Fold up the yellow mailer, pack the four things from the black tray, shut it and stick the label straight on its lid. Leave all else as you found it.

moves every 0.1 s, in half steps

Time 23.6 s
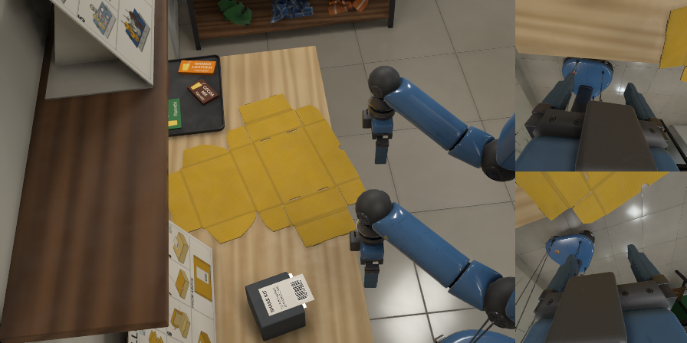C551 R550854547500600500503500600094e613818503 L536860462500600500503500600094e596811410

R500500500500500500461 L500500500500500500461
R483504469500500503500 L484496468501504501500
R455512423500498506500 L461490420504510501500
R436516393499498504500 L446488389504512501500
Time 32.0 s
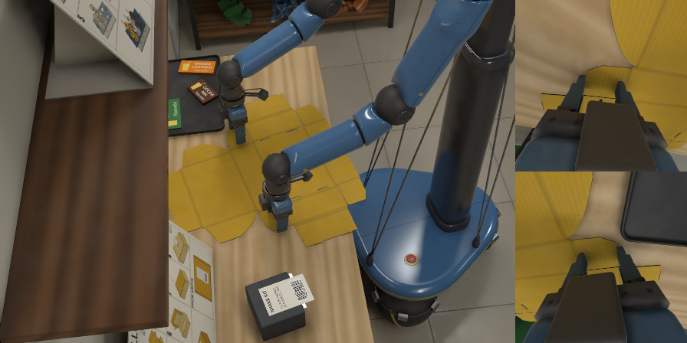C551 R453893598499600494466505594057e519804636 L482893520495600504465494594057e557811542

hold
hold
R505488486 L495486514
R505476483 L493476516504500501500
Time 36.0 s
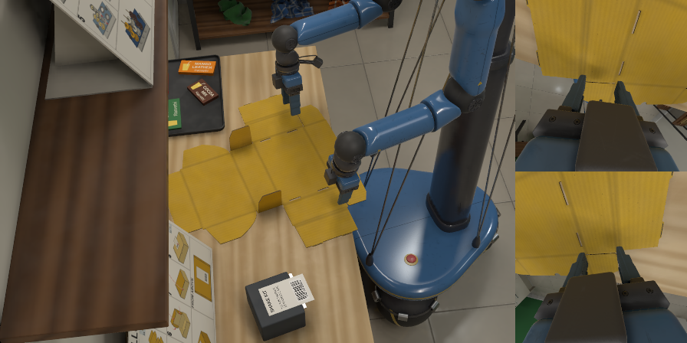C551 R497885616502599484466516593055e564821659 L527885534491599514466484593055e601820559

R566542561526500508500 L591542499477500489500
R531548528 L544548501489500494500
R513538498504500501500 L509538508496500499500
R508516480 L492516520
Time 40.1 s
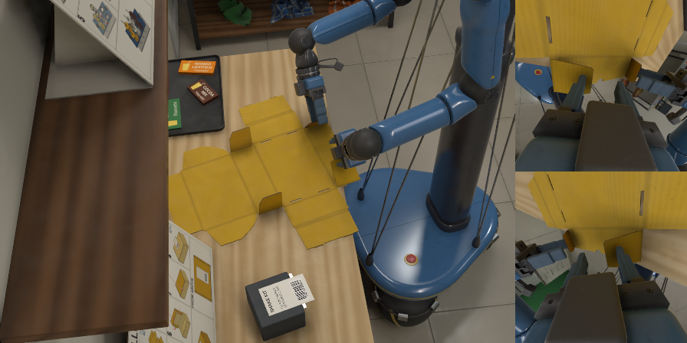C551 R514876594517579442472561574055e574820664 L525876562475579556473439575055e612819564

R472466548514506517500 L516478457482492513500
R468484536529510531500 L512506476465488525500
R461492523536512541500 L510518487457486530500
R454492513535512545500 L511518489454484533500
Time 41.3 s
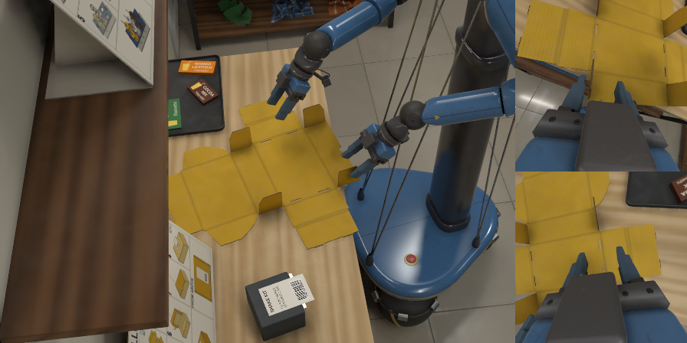C551 R482868596445581478465501594055e571820665 L532880552429569487471488595055e645806547

L506504494480492514500
L506504494480492514500
L503502494480492517500
L501498496486494514500
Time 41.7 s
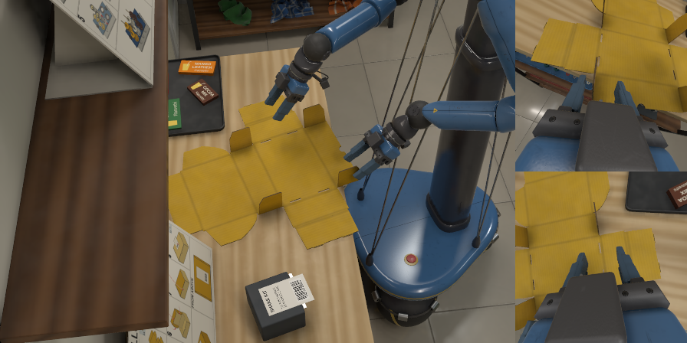C551 R481868596444580479465500594055e570820664 L533881551423558474467498594055e637807531

L499496499493496507500
hold
hold
hold
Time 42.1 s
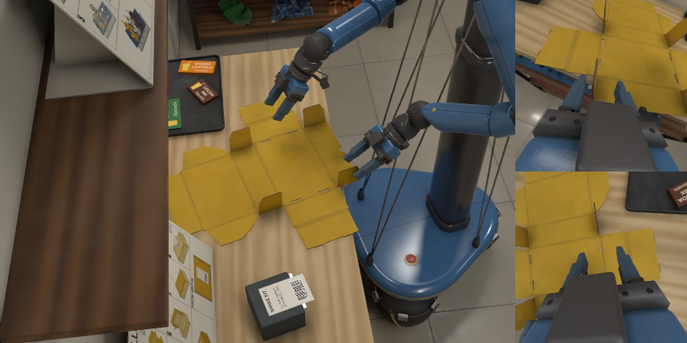C551 R481868596444580479465501594055e570820664 L533881551421554471465500594055e634807528

R500498500501500501500
L500500500500500500495
hold
L500500500
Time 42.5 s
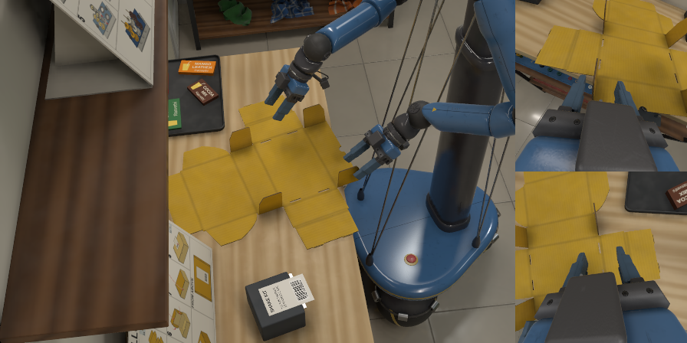C551 R481868596444580479465500594055e570820664 L533881551421554471465500594055e634807528

R500500500
L500500500500500500495
hold
L500500500500500500495
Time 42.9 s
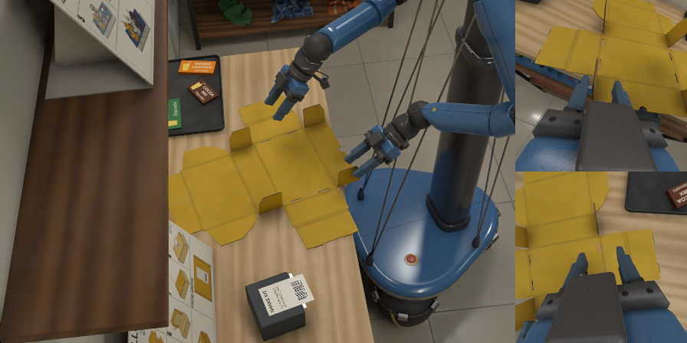C551 R481868596444580479465500594055e570820664 L533881551421554471465500594045e634807528

hold
L500500500500500500495
hold
L500498500500500500495
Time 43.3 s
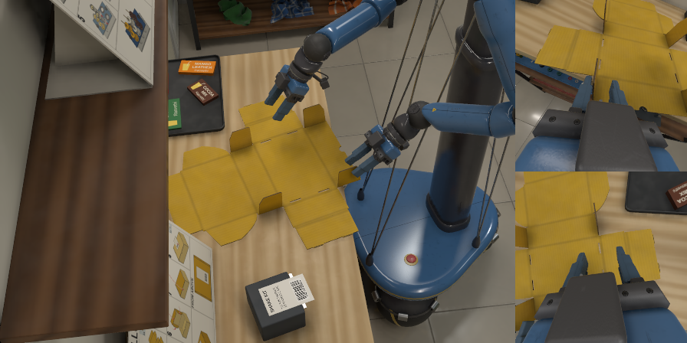C551 R481868596444580479465500594055e570820664 L533881551421554471465500594035e634807528

hold
L500500500500500500495
hold
L500500500500500500495
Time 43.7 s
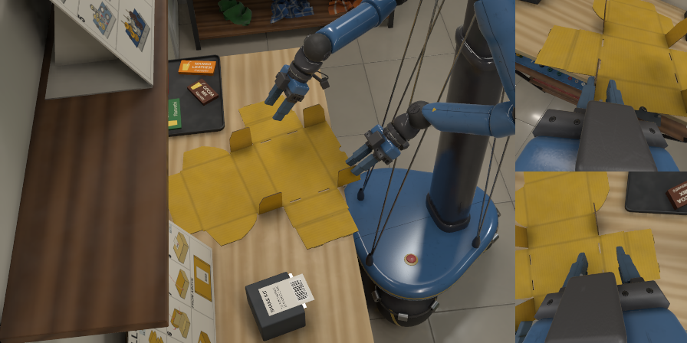C551 R481868596444580479465500594055e570820664 L533881551421554471465500594025e634807528

hold
L500500500500500500495
hold
L500500500500500500495
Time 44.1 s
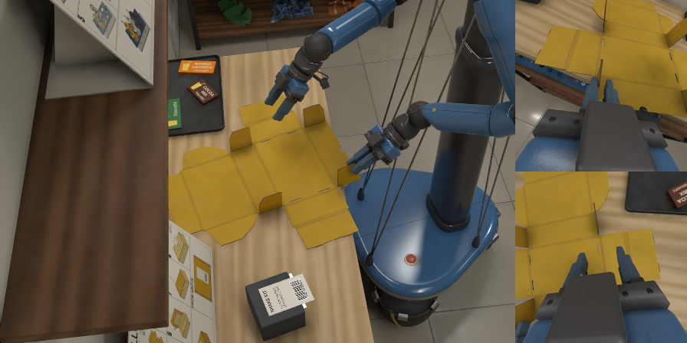C551 R481868596444580479465500594055e570820664 L533881551421554471465500594015e634807528

hold
L500498500500500500497
hold
L500500500500500500497
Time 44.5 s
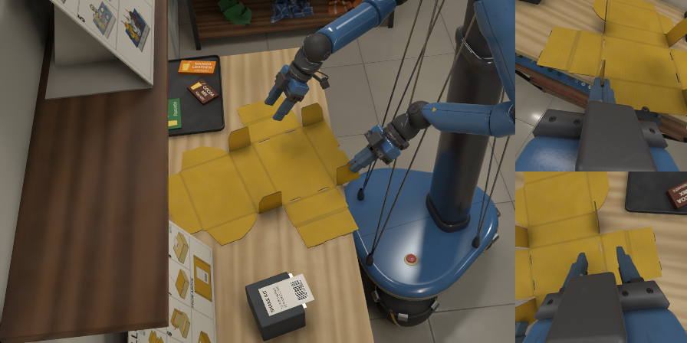C551 R481868596444580479465500594055e570820664 L533881551421554471465500594004e634807528

hold
L500500500501500496500
L494496497505500483500
L490492496511500472500
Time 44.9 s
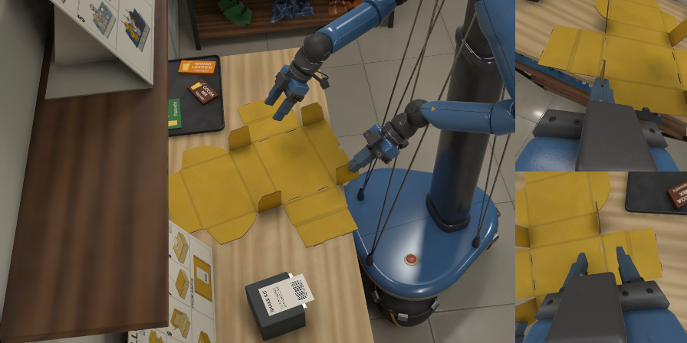C551 R481868596444580479465500594055e570820664 L532880551425559471465501594002e637807532

L487492493512500467505
L484492493512500467500
L482492493514500469500
L480494492514500469500
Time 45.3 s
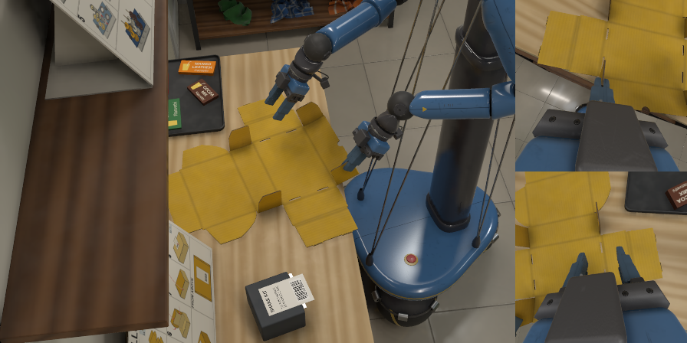C551 R481868596444580479465500594055e570820664 L529878550441578478465500594002e639810548

L479494493512500467500
L480496495512500464500
L480498495512500464500
L482500493514500466500
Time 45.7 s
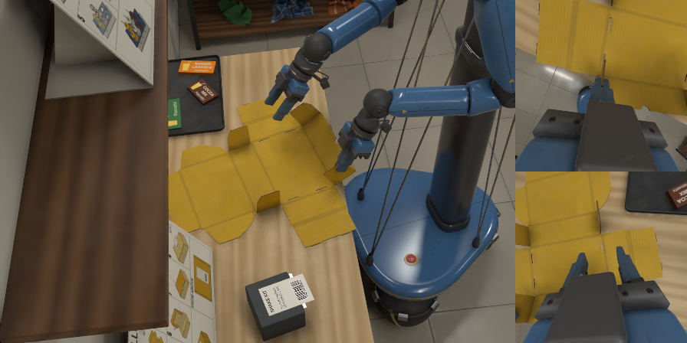C551 R481868596444580479465500594055e570820664 L525877548462591486465500594002e626815556

L480502492514500466500
L480502492512500464500
L480504492511500466500
L480508492512500467500
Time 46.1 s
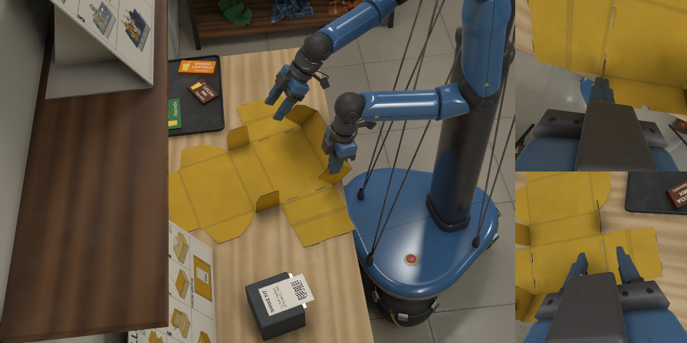C551 R481868596444580479465500594055e570820664 L520877547486599495466500594002e608820557

L480512492512500467500
R499506499 L483516492512500467500
R500528497 L483522492511500469500
R501550496 L483526492508500472500
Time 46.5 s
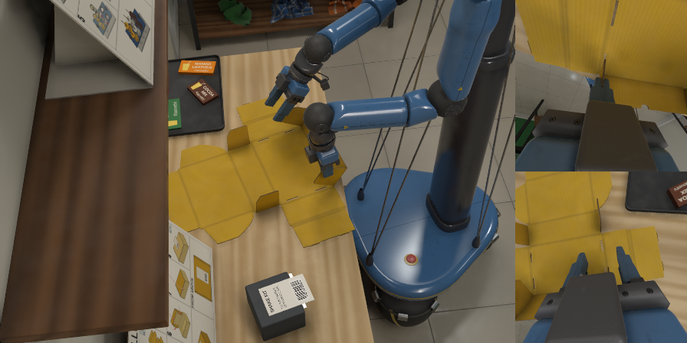C551 R481870596444580479465500594055e570820664 L516878545512599505466499594002e588820555

R503558494 L483530492505500483500
R503558494 L484534493
R504556496 L487536493499498501505
R501552496 L489536494
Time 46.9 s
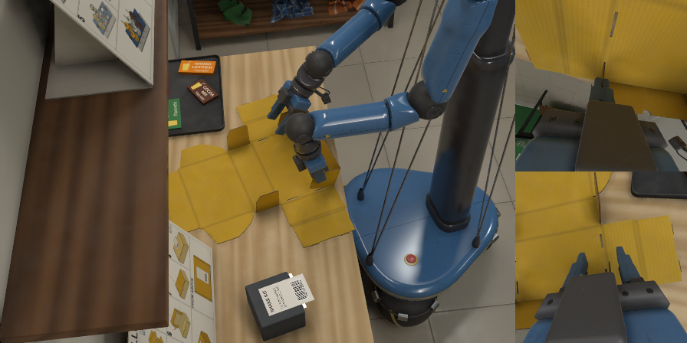C551 R482884595444580479465500594055e569820663 L511881543520598508465500594003e578819553

R491544494 L491536494
R486534495 L491536494
R487518496 L500532497
hold
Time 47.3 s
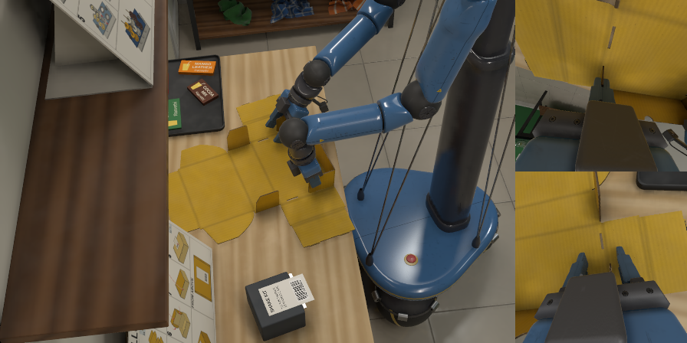C551 R480890594444580479465500594055e566820660 L508884542521597508465500594003e574818552

hold
R503508503499500501500
hold
hold
